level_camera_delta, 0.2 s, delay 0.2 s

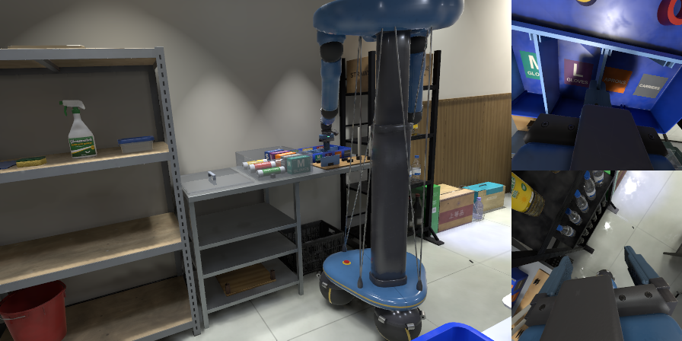R 1003 179 2023, 18 91 38, 90 0 -43, 94. L 474 382 2130, 0 100 0, 92 0 40, 3. Base. Camera 1234, -2 22 98, 100 7 0

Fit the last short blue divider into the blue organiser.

R500500501 L500502499500500500523 B500500500
